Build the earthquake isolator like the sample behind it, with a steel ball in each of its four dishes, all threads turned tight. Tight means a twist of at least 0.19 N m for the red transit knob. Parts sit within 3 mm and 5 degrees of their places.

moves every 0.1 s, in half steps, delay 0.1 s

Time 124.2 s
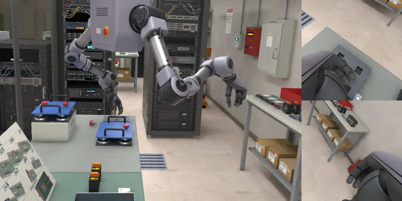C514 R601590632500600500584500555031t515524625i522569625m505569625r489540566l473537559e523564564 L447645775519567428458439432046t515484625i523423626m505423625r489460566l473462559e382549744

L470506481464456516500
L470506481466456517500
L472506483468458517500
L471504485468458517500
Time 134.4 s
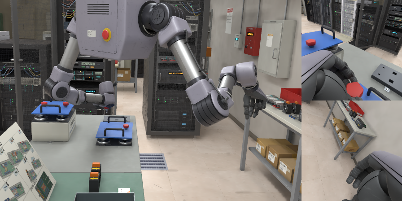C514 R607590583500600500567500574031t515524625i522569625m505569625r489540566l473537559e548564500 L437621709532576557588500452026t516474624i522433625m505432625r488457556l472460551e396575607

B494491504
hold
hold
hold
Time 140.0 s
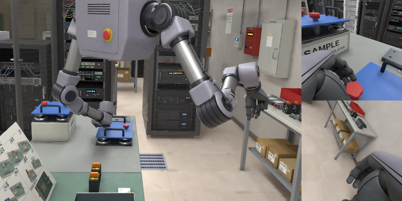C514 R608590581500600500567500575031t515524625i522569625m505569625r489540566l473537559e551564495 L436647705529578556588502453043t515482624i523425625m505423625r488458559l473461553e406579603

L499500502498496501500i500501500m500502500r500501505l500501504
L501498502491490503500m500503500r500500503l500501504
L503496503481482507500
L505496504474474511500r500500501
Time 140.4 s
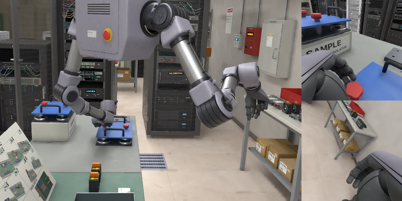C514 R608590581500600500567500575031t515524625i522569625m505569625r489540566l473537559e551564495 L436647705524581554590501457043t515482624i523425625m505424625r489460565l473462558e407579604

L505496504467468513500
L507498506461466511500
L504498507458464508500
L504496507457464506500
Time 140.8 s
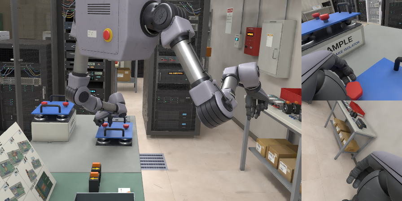C514 R608590581500600500567500575031t515524625i522569625m505569625r489540566l473537559e551564495 L437647706507593536598500479043t515482624i523425625m505424625r489460566l473462559e418581613

L502496507459464504500
L502496507462468501500
L501496504469474499500
L499498504477480499500
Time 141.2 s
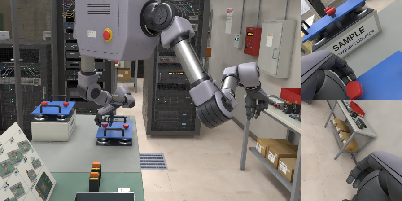C514 R608590581500600500567500575031t515524625i522569625m505569625r489540566l473537559e551564495 L437646706500600509600499503043t515482624i523425625m505424625r489460566l473462559e428580629

L499500502485488500500
hold
hold
hold
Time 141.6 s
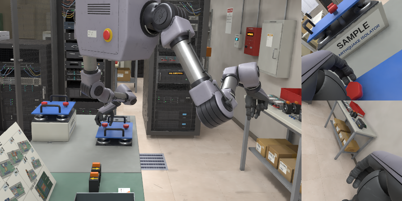C514 R608590581500600500567500575031t515524625i522569625m505569625r489540566l473537559e551564495 L437646706500600500599500511043t515482624i523425625m505424625r489460566l473462559e431578636

hold
L490502497t500497500i500503500m500503500
L481506492t500495500i500502500m500502500
L480504484t501482497i499508499m500508498r500500498l500500498
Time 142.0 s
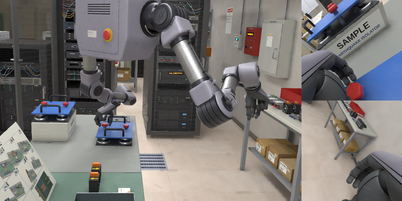C514 R608590581500600500567500575031t515524625i522569625m505569625r489540566l473537559e551564495 L435646706500600500599500511040t515481624i523426625m505426625r489460566l473462559e430578635

L481502473t499500500i500501500m500501500r500500501l500500501
L471504472t500486497i500504499m500504499r500500499l500500499
L462502480t502473493i499508498m500507498r500500497l500500498
L460500501t504469493i499509498m500509497r500500497
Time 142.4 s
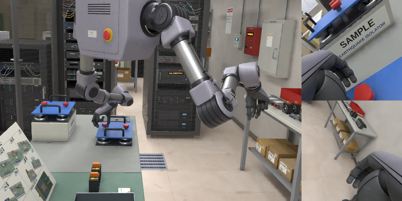C514 R608590580500600500567500575031t515524625i522569625m505569625r489540566l473537559e551564495 L432647701501600500599499510036t512482624i522431624m505431624r489460565l473462558e425579631

L463498518t503502501i500494501m500495502r500500502l500500502
L479498529t501517504
L495502530t499517504i501492502
L511502533t501512502
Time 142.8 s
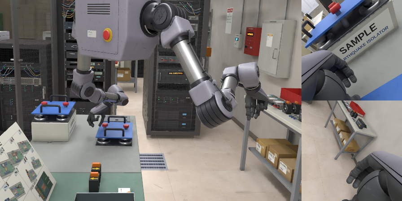C514 R608591581500600500567500575031t515524625i522569625m505569625r489540566l473537559e551564495 L425647704500600500599500511026t514470623i523429625m505429625r489460566l473462559e420578633

L528502531t502513502
L539502516t501515502
L543504496t499516502
L536506477t496515501
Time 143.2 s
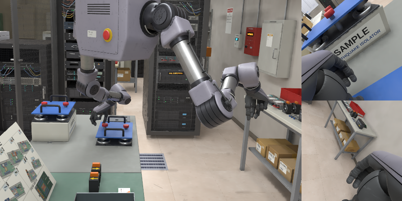C514 R608591581500600500567500575031t515524625i522569625m505569625r489540566l473537559e551564495 L429646710500600501599500511033t519476624i523427626m505428625r489460566l473462560e425577638

L524504468t494511501
L509504463t493505500
L494502465t495499500
L480500475t499494499
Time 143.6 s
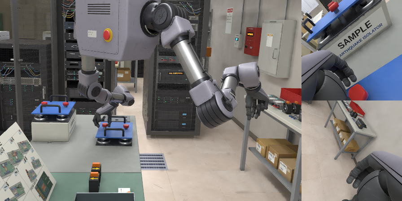C514 R608590581500600500567500575031t515524625i522569625m505569625r489540566l473537559e551564495 L433647704500600500599500511046t514488625i523427626m505428625r489460566l473462560e428578634

L471500485t501491499
L466500500t503491499
L468500516t504489499
L476498530t506488500
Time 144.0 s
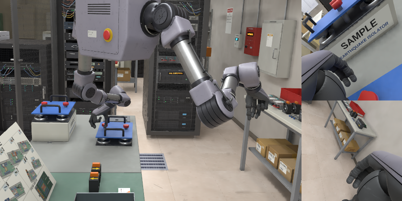C514 R608590580500600500567500575031t515524625i522569625m505569625r489540566l473537559e551564495 L428647701501600500599499510043t509486624i523427626m505428625r489460566l473462560e422579631

L487498542t509489500
L507498546t511493500
L527498535t510502501
L537502515t506506502
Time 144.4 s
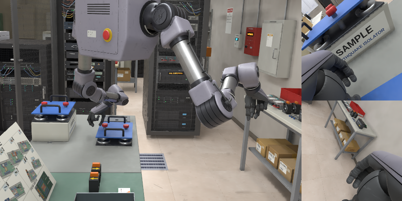C514 R608591581500600500567500575031t515524625i522569625m505569625r489540566l473537559e551564495 L426647708500600500599500510025t517468622i523427626m505428625r489460566l473462560e422578635

L540504499t502510502
L536504484t498512502
L526504470t496513502
L510504461t492511501
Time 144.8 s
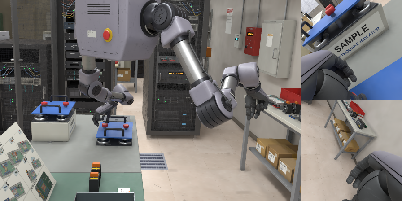C514 R608590581500600500567500575031t515524625i522569625m505569625r489540566l473537559e551564495 L433647708500600501599500511032t525475624i523427626m505428625r489460566l473462560e428577637

L494504458t490506500
L478504468t491500499
L468504482t493494499
L465502500t497491499
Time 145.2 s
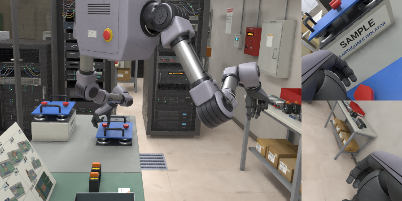C514 R608590581500600500567500575031t515524625i522569625m505569625r489540566l473537559e551564495 L431647701501600500599499510046t514489625i523427626m505428625r489460566l473462560e425579631

L466500515t500489500
L476498530t503488500
L489498538t508488500
L506498543502498501500t510492500
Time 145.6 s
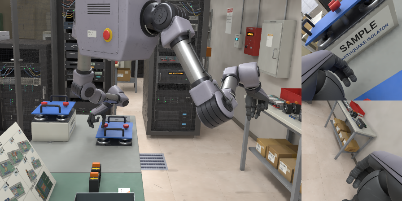C514 R608591580500600500567500575031t515524625i522569625m505569625r489540566l473537559e551564495 L425648703500600499600500510035t505477623i523427626m505428625r489460566l473462560e421578632

L525498537t509500501
L539502518t508506502
L542504500t505511502
L538504484t501514503
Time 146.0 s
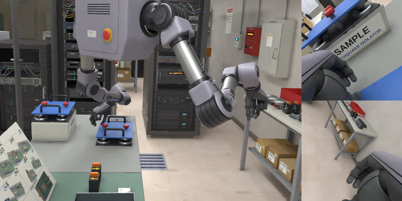C514 R608591581500600500567500575031t515524625i522569625m505569625r489540566l473537559e551564495 L429647709500600500599500511023t520466622i523427626m505428625r489460566l473462560e425577638

L528506469t496516502
L512506460t496514502
L494506458t491509501
L478504468t491502500
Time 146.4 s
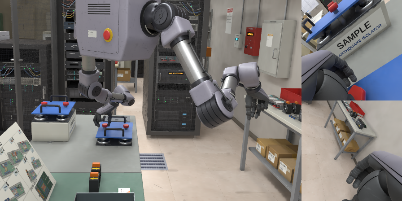C514 R608590581500600500567500575031t515524625i522569625m505569625r489540566l473537559e551564495 L434647704500600501599499511044t522487625i523427626m505428625r489460566l473462560e428578634

L468502482t493495499
L465502500t495491499
L466502515t498488499
L475500528t503486499
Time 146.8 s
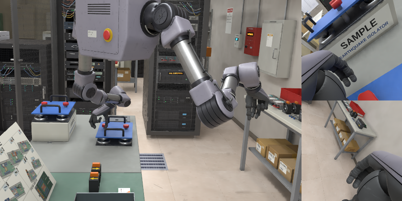C514 R608590580500600500567500575031t515524625i522569625m505569625r489540566l473537559e551564495 L428648701501600500599499511047t508490624i523427626m505428625r489460566l473462560e422579631

L489498538t508486500
L506496543t510488500
L526498539t512497501
L538502520t509505502
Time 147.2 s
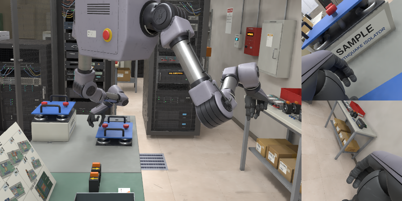C514 R608591581500600500567500575031t515524625i522569625m505569625r489540566l473537559e551564495 L426647707500600500599500510024t511467622i523427626m505428625r489460566l473462560e422578635

L541504502t506510503
L536504484t501514503
L531504472t497515502
L528502477t496514501
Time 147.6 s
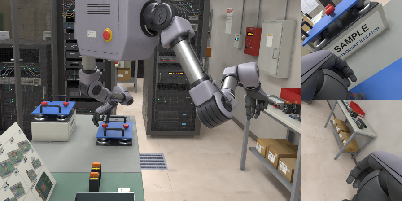C514 R608590581500600500567500575031t515524625i522569625m505569625r489540566l473537559e551564495 L433647708500600501599500511029t525472624i523427626m505428625r489460566l473462560e428577637

L525500485t493510501
L516498496t494505500
Lt495498500
Lt496495500
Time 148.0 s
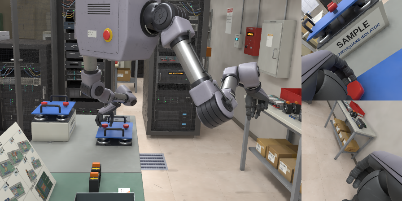C514 R608590581500600500567500575031t515524625i522569625m505569625r489540566l473537559e551564495 L437647706500600500599500511042t518485625i523427626m505428625r489460566l473462560e431578636

Lt498495500
Li500502500m500502500
Lt500496500i499506500m500505500
Lt500493500i499509500m500508500
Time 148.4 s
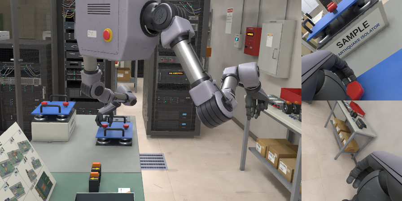C514 R608590581500600500567500575031t515524625i522569625m505569625r489540566l473537559e551564495 L437647706500600500599500511035t515479625i523429626m505429625r489460566l473462560e431578636

Lt500490500i500501500m500505500
Lt500498499i500503499m500501499
Lt502483495i499510497m500507497r500500499l500500499
Lt503469488i498519494m500516493r500500497l500500497
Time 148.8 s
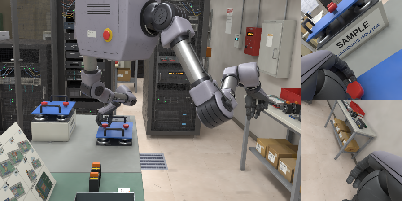C514 R608590581500600500567500575031t515524625i522569625m505569625r489540566l473537559e551564495 L437647706500600500599500511029t515476625i522431626m505432626r489460566l473462560e431578636

Lt505459482i498524492m500521491
L502500501500504500500t505461482r500500497l500500498
L500500500500524500500t506461482r500500497l500500498
L500500500500548500500l500500498
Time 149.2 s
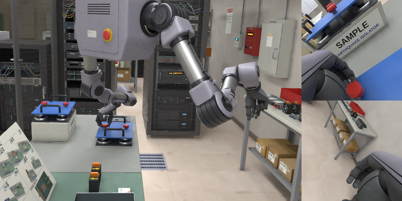C514 R608590581500600500567500575031t515524625i522569625m505569625r489540566l473537559e551564495 L437647706500600500600500508026t514473624i522432626m505433625r489460562l473462556e431578636

L500500500500560500500i498524491r500500497l500500498
L502500501500562500500
L502500501501556498500t502461482i498525491r500499497l500499498
L501500502501550498500
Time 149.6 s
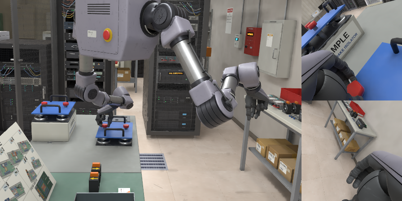C514 R608591581500600500567500575031t515524625i522569625m505569625r489540566l473537559e551564495 L436647705500600499594500466025t519473624i522431626m505435625r489460559l473462554e425580627

L501500502502542499500
L503500503502534499500t498461482r500499499l500499498
L503500503500526500500
L505500504500518500500
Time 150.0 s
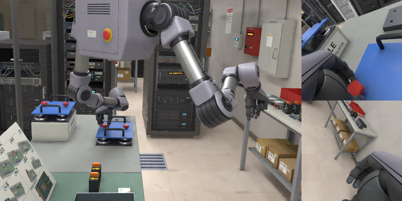C514 R608591581500600500567500575031t515524625i522569625m505569625r489540566l473537559e551564495 L436647705500600500581500441025t521473624i522431626m505435625r488458557l472461552e419581620

L505500504501510498500t494462482m500517492r500499499l500499499
hold
hold
Lt496480494i499513497m500509497
L505500504501502498500t501500500i500501500m500501500
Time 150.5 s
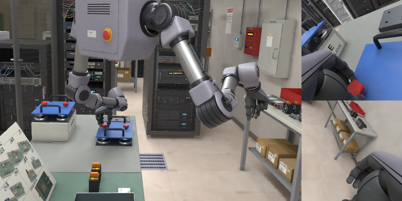C514 R608591581500600500567500575031t515524625i522569625m505569625r489540566l473537559e551564495 L436647705499600499578500437024t522473624i522431626m505436625r488457556l472460550e417581619

L505500504501500498500t500501500i500499500m500499500
L505498504
L505484504t499500500m500499500
L503464503t499501500i500500499
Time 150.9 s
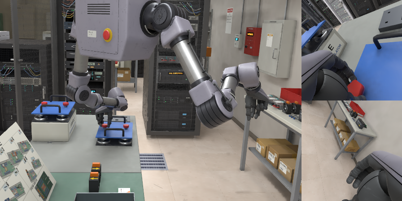C514 R608591581500600500567500575031t515524625i522569625m505569625r489540566l473537559e551564495 L436647705500600499578500438029t523475624i523428626m505433626r488457556l472460550e417581619

L498438499500504500500t499505500i500496500m500497499r500501501l500501501
L492420491500508500500t496508500i501493500m500493499r500502505l500501504
L482414482500512500500t495509500i501491500m500489500r500501505l500501504
L478412477500518500500t495510500i501491499m500489500r500501506l500501505
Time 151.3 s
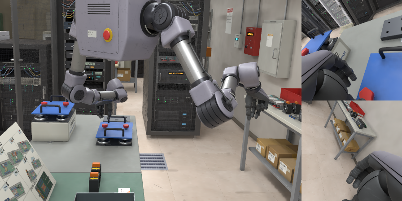C514 R608590581500600500567500575031t515524625i522569625m505569625r489540566l473537559e551564495 L436632704500600500575500434040t520480624i523423626m505427625r488459559l472461553e412580618

L478416475500520500500t496507500i501495499r500501505l500501504
L480426475498520499500i500499500r500501504l500501504
L484446483498516499500
L489464488500510500500r500500501
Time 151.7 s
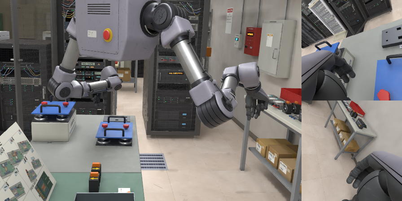C514 R608590581500600500567500575031t515524625i522569625m505569625r489540566l473537559e551564495 L431615699500600500565500424056t516489624i524417625m505418625r489460565l473462558e397575616

L495484494500504500500r500500501
hold
hold
hold
hold
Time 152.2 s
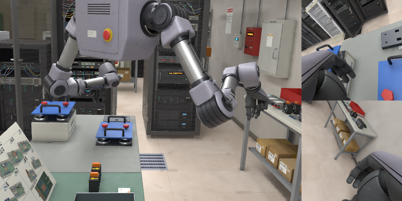C514 R608590581500600500567500575031t515524625i522569625m505569625r489540566l473537559e551564495 L430612698500600500562500422056t515489624i524418625m505418625r489460566l473462559e392573616

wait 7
L500498500
hold
hold
hold
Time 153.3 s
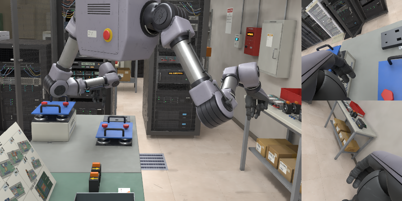C514 R608590581500600500567500575031t515524625i522569625m505569625r489540566l473537559e551564495 L430612698500600500562500422056t515489624i524418625m505418625r489460566l473462559e392573616

done
